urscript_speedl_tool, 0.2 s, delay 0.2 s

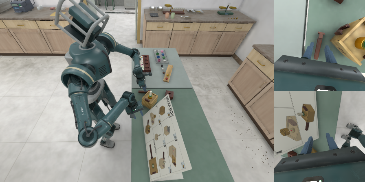R 28 786 482, 31 95 -3, -92 30 -24, 44. L 92 833 794, 33 94 -2, -6 0 -100, 37. Base. Camera 894, 2 74 67, 100 -2 0

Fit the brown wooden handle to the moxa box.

speedl(in_tool([0.000, 0.000, 0.000, 0.00, 0.00, 0.00]), a=5) # right
rq_move(152) # right
speedl(in_tool([0.004, -0.002, 0.063, 0.04, -0.03, -0.03]), a=5) # left
rq_move(168) # left
set_base([0.000, 0.000, 0.00])
